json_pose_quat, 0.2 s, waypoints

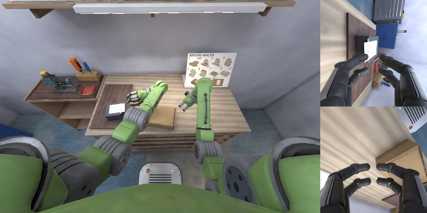R 515 -172 147, 17 17 -97, -71 71 0, 12, tips 19 -14 130, 18 14 131, -18 14 131, -18 -14 130. L 549 220 151, -15 89 -42, -7 42 91, 24, tips 19 20 147, 18 -20 147, -18 -20 146, -18 20 146. Base. Head 0 57. Camera 98 0 778, 55 0 -84, 0 -100 0
{"right": {"position": [0.515, -0.172, 0.147], "rotation": [0.113, -0.379, 0.917, 0.048], "gripper": 0.012, "thumb": [0.019, -0.014, 0.130], "index": [0.018, 0.014, 0.131], "middle": [-0.018, 0.014, 0.131], "ring": [-0.018, -0.014, 0.130]}, "left": {"position": [0.549, 0.220, 0.151], "rotation": [0.044, 0.071, -0.840, -0.536], "gripper": 0.024, "thumb": [0.019, 0.020, 0.147], "index": [0.018, -0.020, 0.147], "middle": [-0.018, -0.020, 0.146], "ring": [-0.018, 0.020, 0.146]}, "base": [0.000, 0.000, 0.000], "head": [0.002, 0.995]}

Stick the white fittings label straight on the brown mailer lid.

{"right": {"thumb": [0.019, -0.014, 0.131], "ring": [-0.018, -0.014, 0.131]}, "left": {"position": [0.547, 0.231, 0.138], "rotation": [0.046, 0.070, -0.830, -0.551], "middle": [-0.018, -0.020, 0.147]}, "head": [0.001, 0.993]}
